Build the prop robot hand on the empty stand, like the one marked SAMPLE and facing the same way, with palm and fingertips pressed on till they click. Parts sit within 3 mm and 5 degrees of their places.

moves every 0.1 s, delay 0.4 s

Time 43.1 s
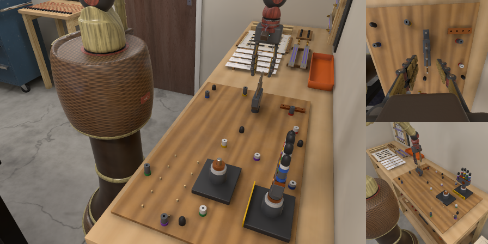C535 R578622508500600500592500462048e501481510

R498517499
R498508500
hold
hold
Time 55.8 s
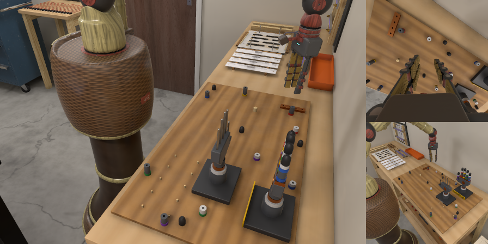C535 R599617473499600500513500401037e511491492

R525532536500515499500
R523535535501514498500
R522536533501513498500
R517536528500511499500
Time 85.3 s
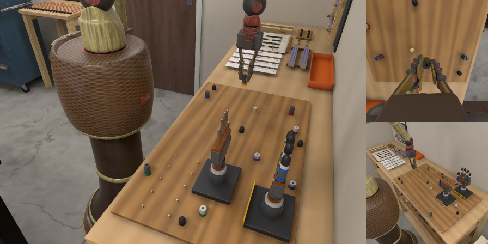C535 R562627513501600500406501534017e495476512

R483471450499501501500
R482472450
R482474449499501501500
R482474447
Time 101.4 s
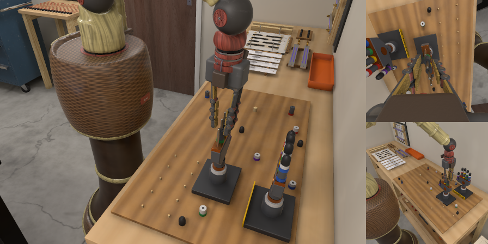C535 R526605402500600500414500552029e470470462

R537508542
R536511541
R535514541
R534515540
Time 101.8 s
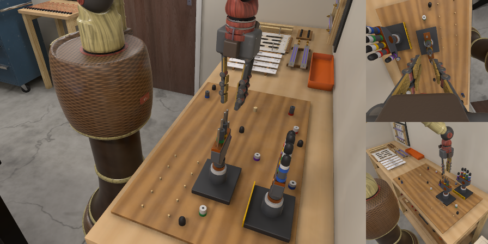C535 R534592411500600500415500552033e470464470

R534517540
R534518540
R534518539
R533519539
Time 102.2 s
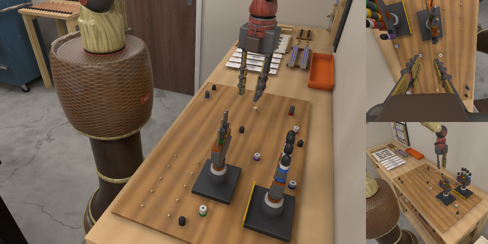C535 R550596428499600500415499552034e478467476

R533520538
R533521538
R533521537
R533521537
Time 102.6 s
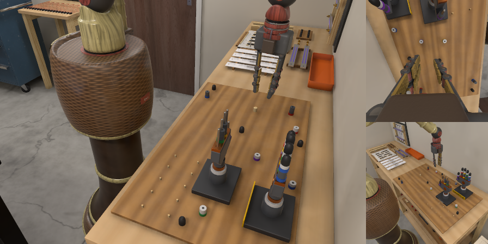C535 R564604445499600500415499552034e488473481

R532522537
R532523536
R532523536
R532524536500501499500
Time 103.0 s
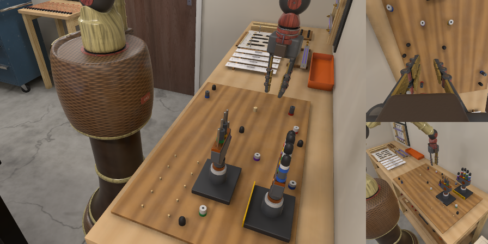C535 R578613461499600500415499552034e499481487

R531525535
R531526535
R531527534
R529529533
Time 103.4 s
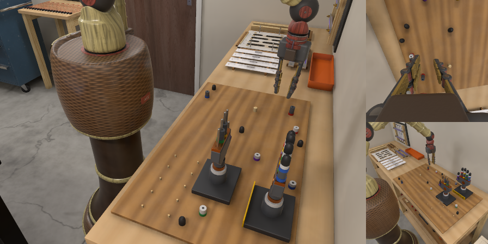C535 R592623477499600500415499552034e510491494

R525528528
R519526522
R512520513
R505514506
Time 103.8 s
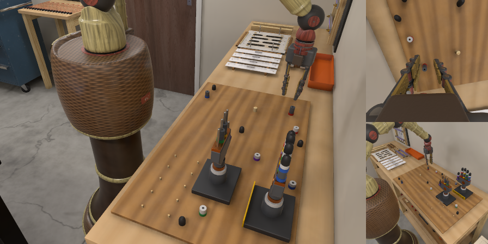C535 R606635492499600500415499553034e520505501

R501506501
hold
hold
hold
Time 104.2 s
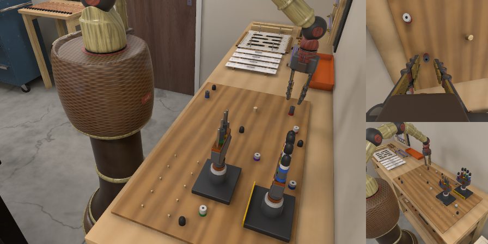C535 R614646502499600500415499553034e527519507

hold
hold
R498497498
hold
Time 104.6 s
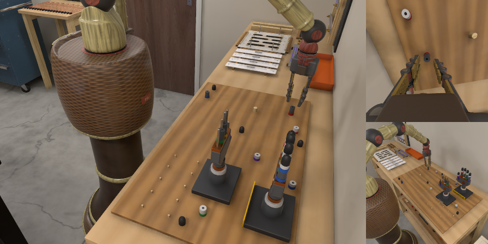C535 R615648502500600500415500553034e527521507

hold
hold
R498505499
R498513499
R497519499
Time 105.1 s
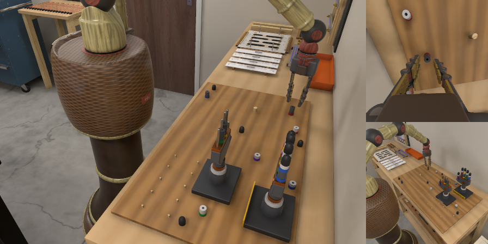C535 R615648502500600500415500553034e527520507

R498518500
R498514500
R498508500
R499502500
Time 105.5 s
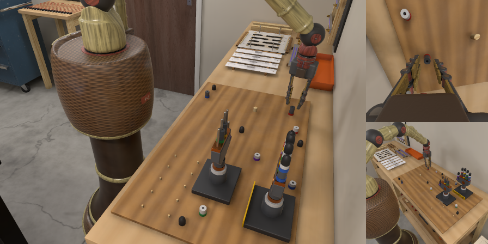C535 R615652502499600500415499553034e528523506

hold
hold
R498498499500500499480
hold
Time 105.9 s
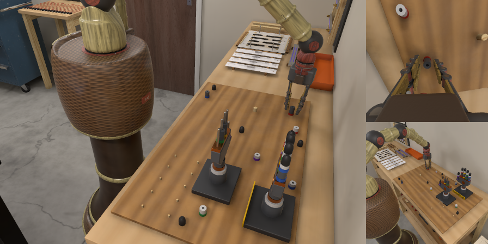C535 R615658502500600500415500553034e529527506

R498498499500500500500
R498497500
hold
hold
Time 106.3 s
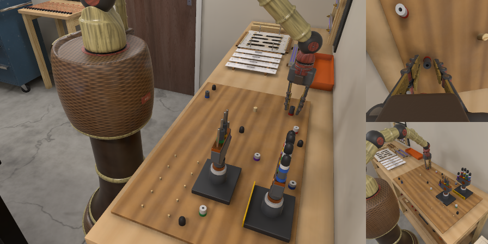C535 R615658502500600500415500553034e529528506

hold
hold
hold
hold
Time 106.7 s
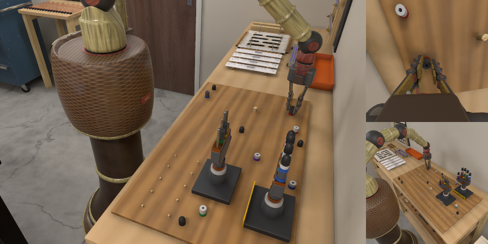C535 R615658502500600500415500553018e529527506

R497488498
R494476495
R488464488500499500500
R478460480500498500500
R473458473500497500500
R470459470500497500500
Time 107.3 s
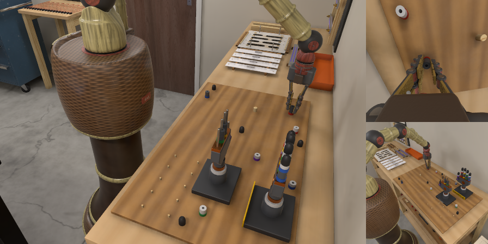C535 R615656501500600500415500553017e528526506

R469462469500496501500
R468463469500496501500
R468464468500495501500
R467464467500495501500
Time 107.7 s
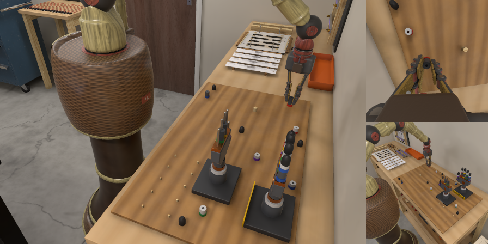C535 R606640493501600500414501550017e522510503

R466465466500495501500
R466466465500495500500
R465468465499495500500
R464469464499494501500
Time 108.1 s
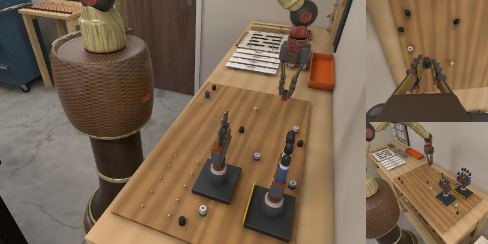C535 R594626480501600500411501545017e512494496

R464470464500494501500
R464472463500495501500
R463473463500495501500
R463474462500494501500
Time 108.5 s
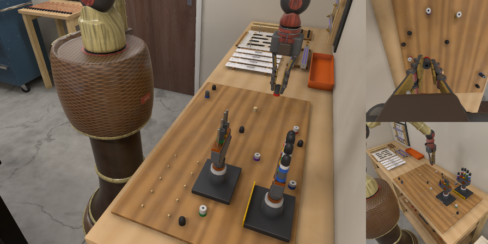C535 R580613466502600500408502538017e500481490

R462476462500495501500
R461478461499495501500
R461480461499495501500
R461481460499495500500
